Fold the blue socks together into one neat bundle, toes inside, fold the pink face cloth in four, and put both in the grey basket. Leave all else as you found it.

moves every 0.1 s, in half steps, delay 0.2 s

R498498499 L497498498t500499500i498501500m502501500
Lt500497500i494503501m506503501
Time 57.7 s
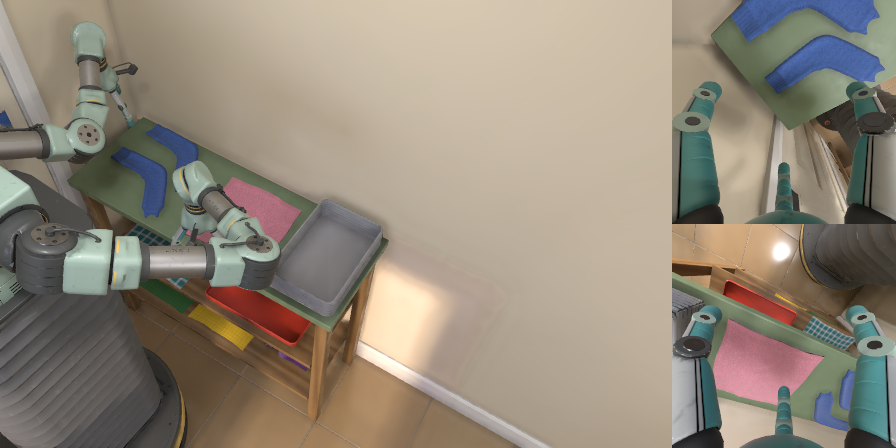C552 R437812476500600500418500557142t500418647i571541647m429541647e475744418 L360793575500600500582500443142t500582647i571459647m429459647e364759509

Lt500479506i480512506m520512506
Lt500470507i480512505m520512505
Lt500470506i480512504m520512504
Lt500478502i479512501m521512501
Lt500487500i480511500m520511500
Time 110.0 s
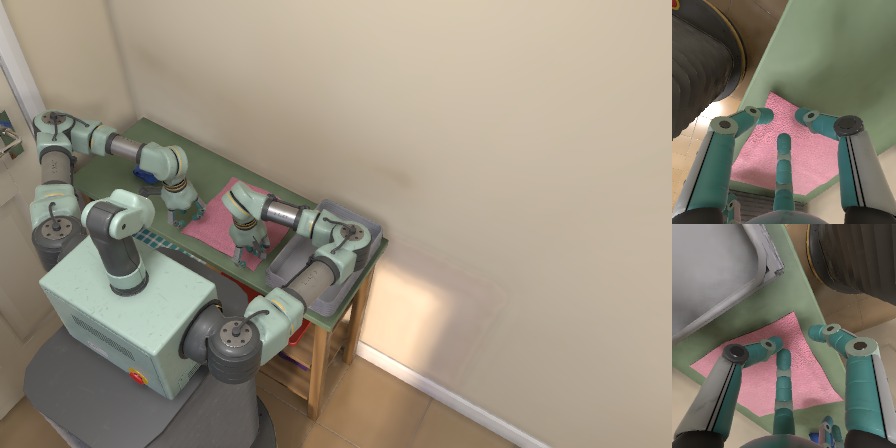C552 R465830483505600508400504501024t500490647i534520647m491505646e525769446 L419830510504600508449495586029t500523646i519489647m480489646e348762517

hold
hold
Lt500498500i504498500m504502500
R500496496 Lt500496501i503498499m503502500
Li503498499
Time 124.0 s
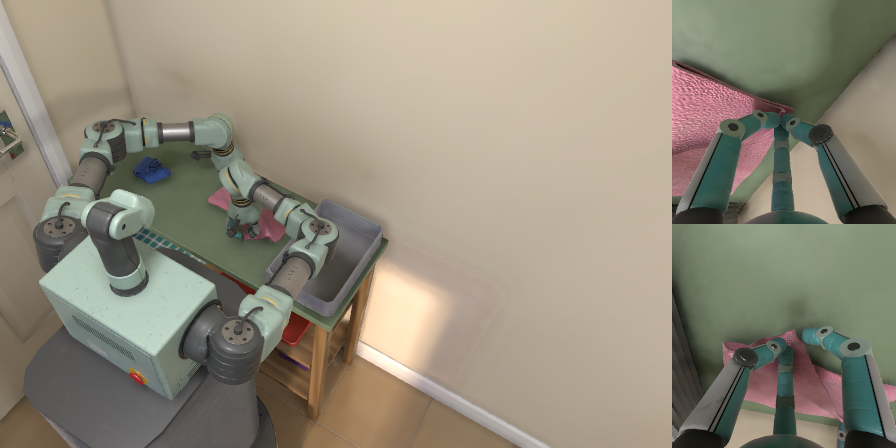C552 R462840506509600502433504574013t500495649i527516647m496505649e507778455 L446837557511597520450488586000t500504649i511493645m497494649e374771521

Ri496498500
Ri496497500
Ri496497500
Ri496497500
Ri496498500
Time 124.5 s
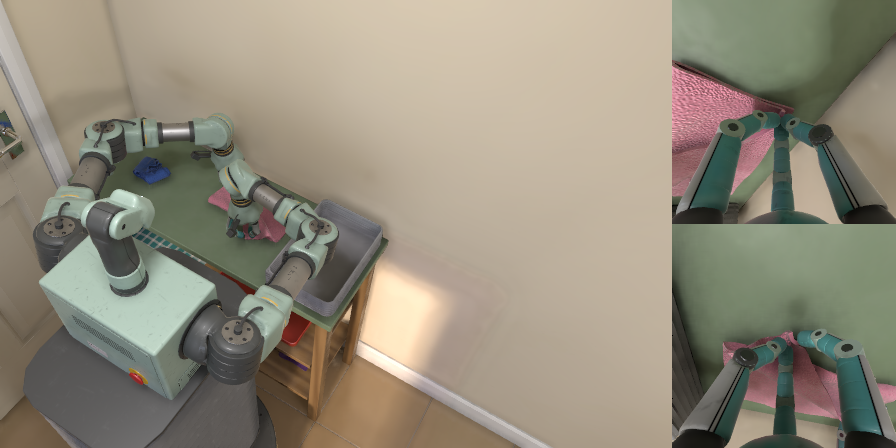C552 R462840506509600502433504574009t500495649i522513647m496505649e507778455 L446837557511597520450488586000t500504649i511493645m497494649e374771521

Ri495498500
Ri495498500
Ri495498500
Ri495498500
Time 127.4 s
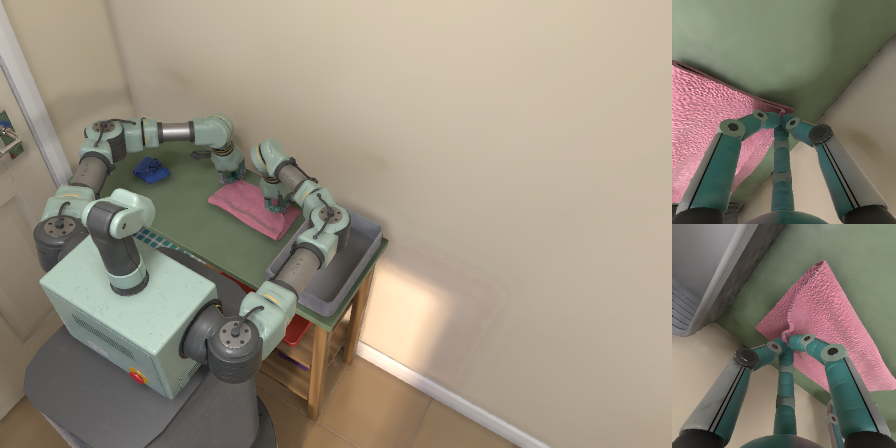C552 R485829524512598515403509524001t500495649i512508648m497505648e513765455 L446837558511597520450488586000t500504649i511493645m497494649e374771521

R531528518503476495500
R523520513502482497500
hold
hold
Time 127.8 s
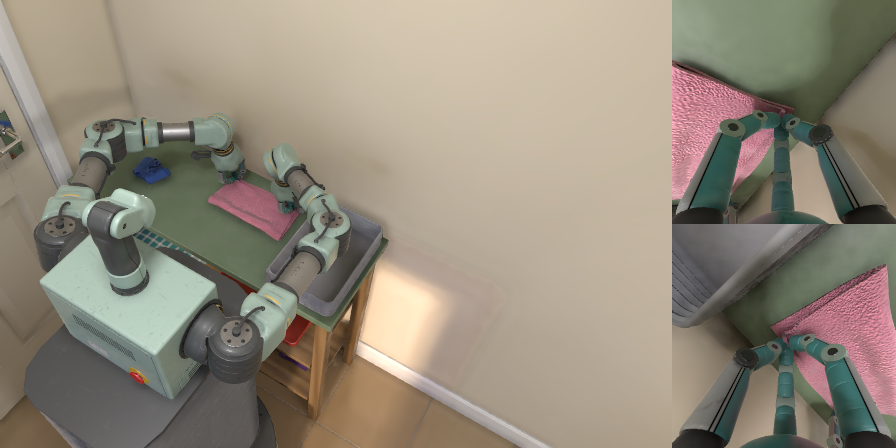C552 R492835529512597519401511506001t500495649i512508647m497505648e514769454 L446837558511597520450488586000t500504649i511493645m497494649e374771521

R501500498
hold
hold
Rm517487488 Lt500485491m517514487
Rt500508494i490493493m510491492 Lt500492494i494505496m510510491
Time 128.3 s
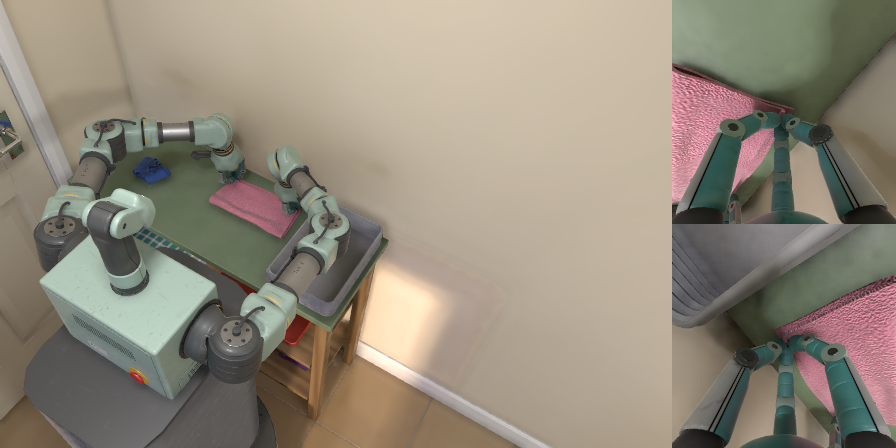C552 R494837531512597520401512501001t500495649i512508647m497505648e513770454 L446837558511597520450488586000t500504649i511493645m497494649e374771521

Rt500493498i499499497m495499497 Lt500508498i502500499m495501496
Rt500484499i506503499m486505498 Lt500516498i507497501m485495497
Rt500483499i507504500m484507499 Lt500517499i508495502m484493498
Ri508504501m486508500
Rt500495499i504502500m493504500 Lt500505500m494497501
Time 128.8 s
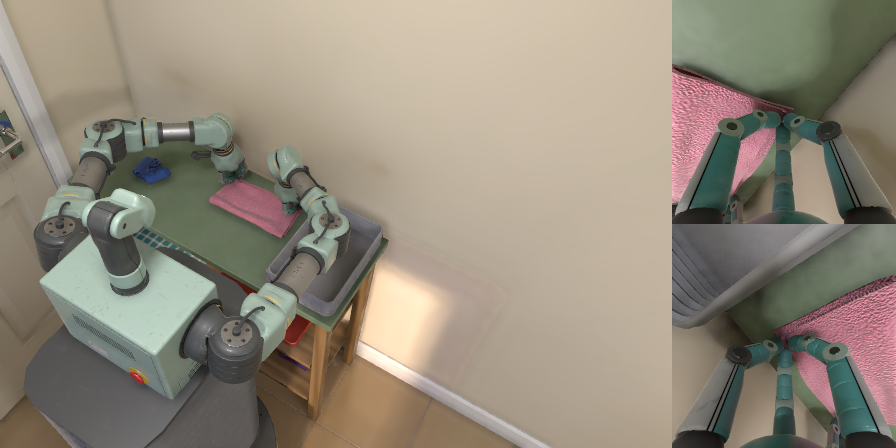C552 R494837531512597520401512501006t500489647i512508646m493504646e513770454 L446837558511597520450488586006t500511647i513493645m493495646e374771521

Rt500499500i501501500m498501500
Li501500500
hold
R501496498 L501496498
R508494507 L507494508
R513488517 L512488519
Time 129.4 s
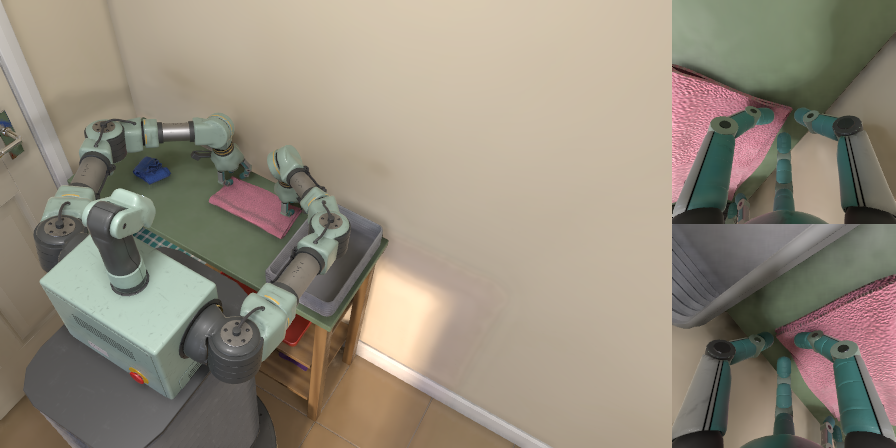C552 R494837531512597520401512501028t500478647i519511646m481511646e513770454 L446837558511597520450488586028t500523647i519489646m481489647e374771521

R517470523 L517470523
R517450519 L514452520500498500500
R519432499 L508446502497490498500
R525424477499502502500 L502452480489482496500
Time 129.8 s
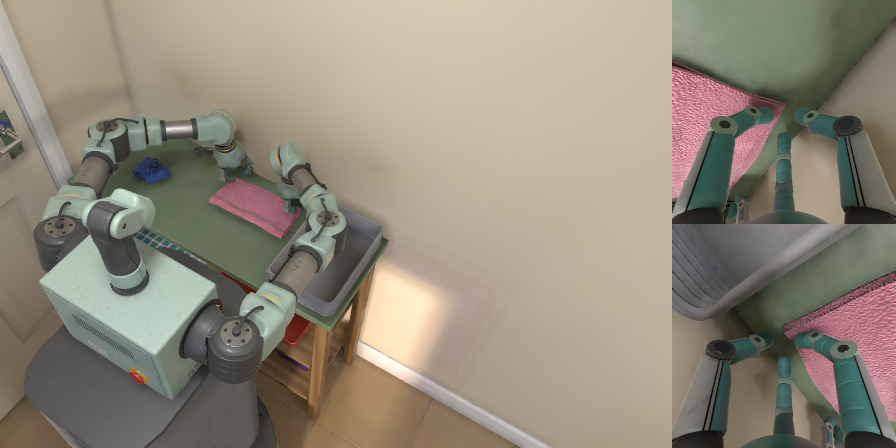C552 R496835534512597520401512501028t500478647i519511646m481511646e512769455 L448835561511597520450488586028t500523647i519489646m481489647e376770521

R531424453 L495466460481472496500
R537426436498502503500 L490476448475466495500
R539432423498502503500 L486486444472462496500
R543438417496502502500 L485490445471462495500
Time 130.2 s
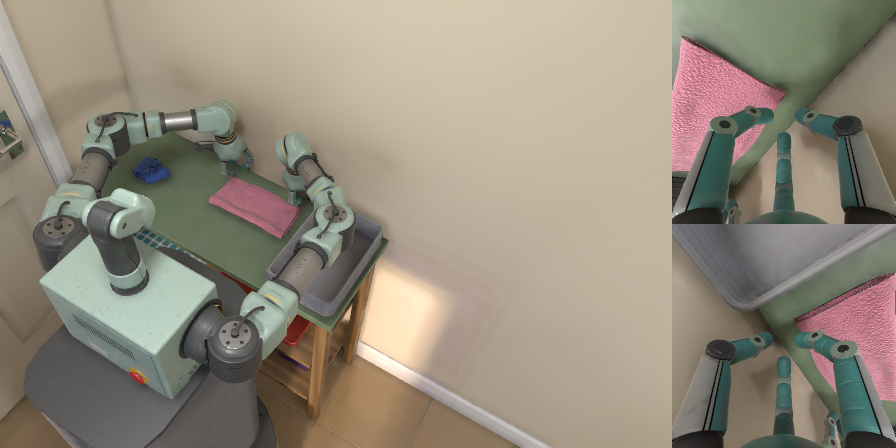C552 R499824531512597520401512502028t500478647i519511646m481511646e516762453 L448829558511598515441494581028t500523647i519489646m481489647e377766522

R549446403 L487496451473466494500
R556456391 L488498461478472494500
R563468379497500501500 L488502468481476496500
R567476372 L490504473485478498500
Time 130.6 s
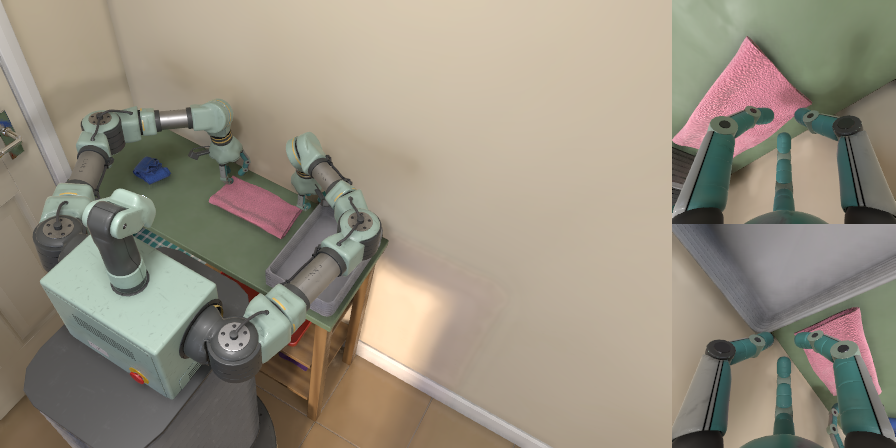C552 R506815518511598519401511503028t500478647i519511646m481511646e529756445 L446828550513599503426507567028t500523647i519489646m481489647e374764522

R568482370496500502500 L491506476485480498500
R566484369 L490506481486480496500
R561488378 L488506484488482497500
R552488394 L491506488490484497500
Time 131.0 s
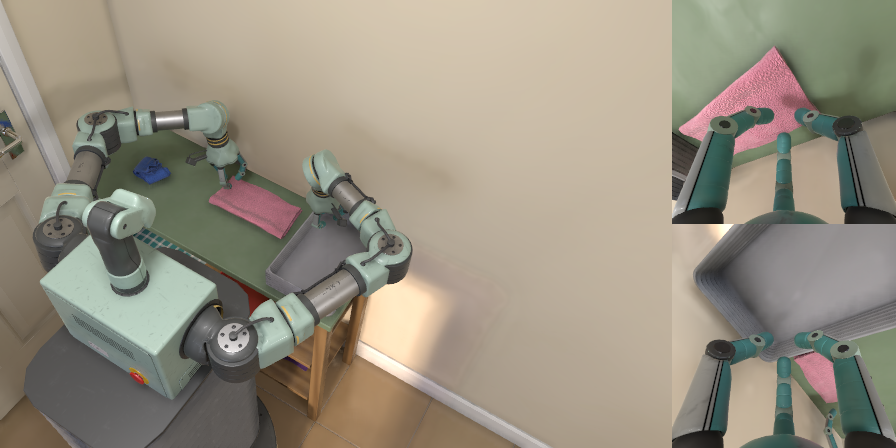C552 R517811498511598518401510503028t500478647i519511646m481511646e543753428 L445829546514599496419514557028t500523647i519489646m481489647e371764522

R536492426 L494504490492490498500
hold
hold
L498498499
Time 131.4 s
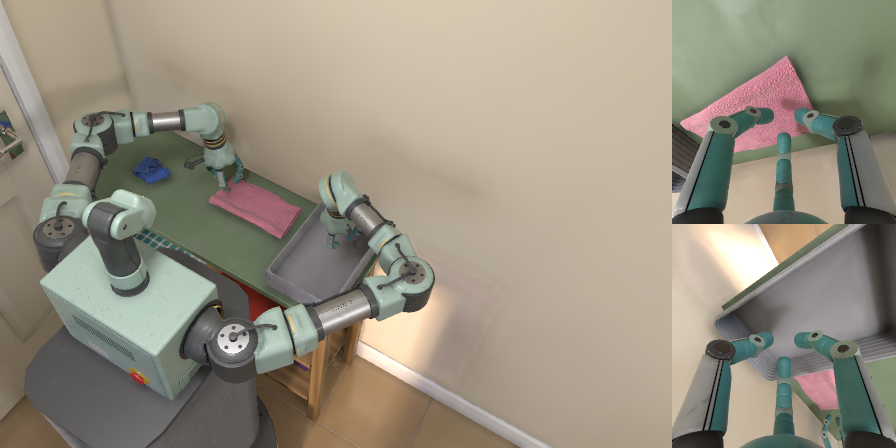C552 R525810482510598517400510503028t500478647i519511646m481511646e553752412 L444830544516598491415519549028t500523647i519489646m481489647e369765521

hold
hold
hold
hold
L497496498
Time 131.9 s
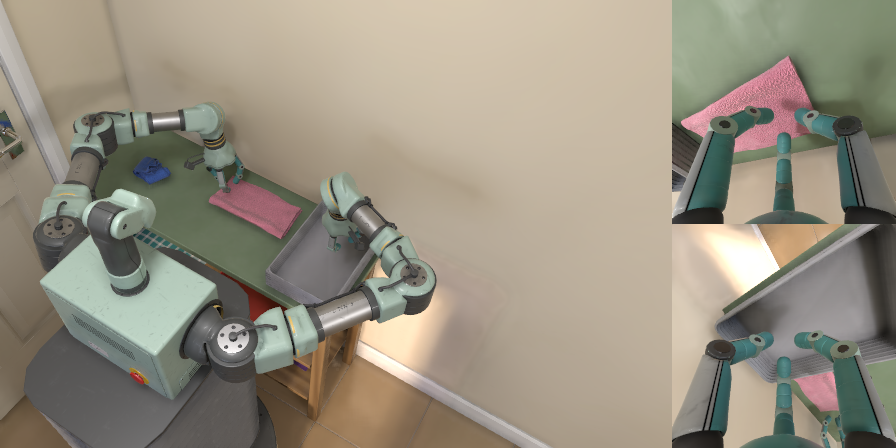C552 R525810482510598517400510503028t500478647i519511646m481511646e554752410 L444830544517598491415519549028t500523647i519489646m481489647e369766521

hold
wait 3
Lt500506500i497502501m503502501
Lt500507501
Lt500507501
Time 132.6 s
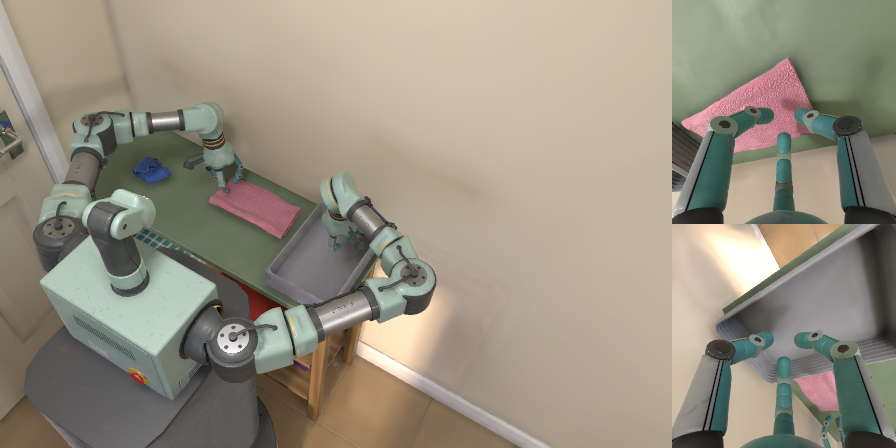C552 R525810482510598517401510503028t500478647i519511646m481511646e554752410 L443830544517598491415519549028t500523647i519489646m481489647e369766521

Lt500508500i497502500m503502500
Lt500507500i497501500m503502500
Lt500507500i497501500m503502500
Lt500508500i497501500m504502500
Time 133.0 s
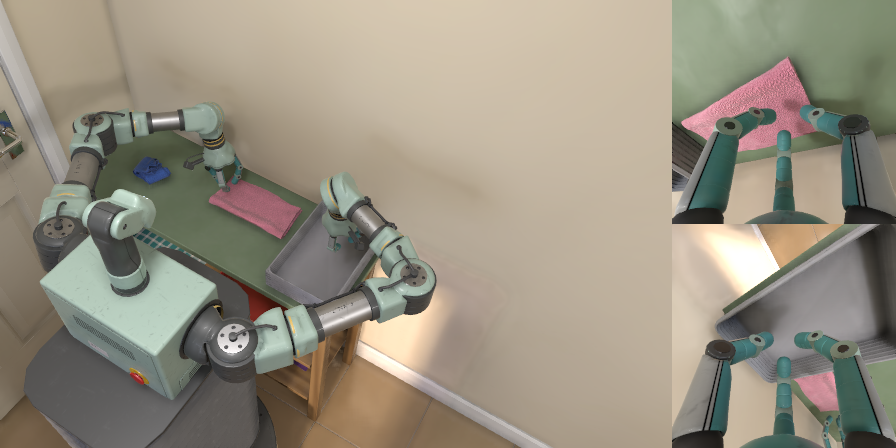C552 R525810482510598517401510503028t500478647i519511646m481511646e554752410 L443830544517598491415519549029t500531647i516491647m484491648e369766521

Lt500508500i497502500m504502499
Lt500508500i497502500m505502499
Lt500508500i496502500m504502499
Lt500508499i496502499
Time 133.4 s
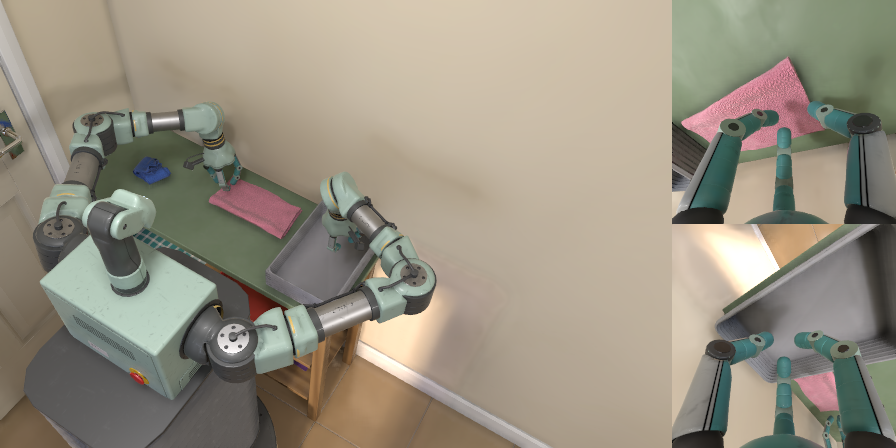C552 R525810482510598517401510503028t500478647i519511646m481511646e554752410 L443830544517598491415519549030t500540647i513492647m488493648e369766521

hold
hold
Lt500501500
L501508498
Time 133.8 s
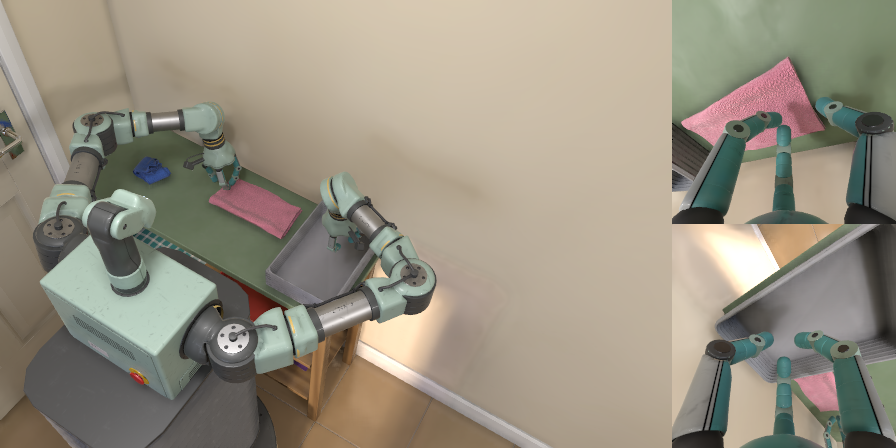C552 R525810482510598517401510503028t500478647i519511646m481511646e554752410 L443830544517598491415519549030t500549647i509495647m491495647e369766521

L504526500500502500500
L506538501500504500500
L506538501
L504532500
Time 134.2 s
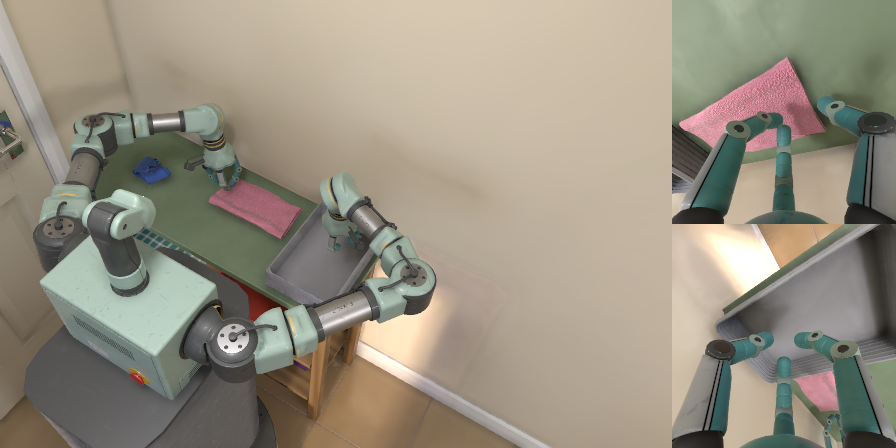C552 R525810482510598517401510503028t500478647i519511646m481511646e554752410 L444832544517598491415519549030t500551647i509495647m492495647e369766521

L501528498
R499496497 L498522499
hold
hold
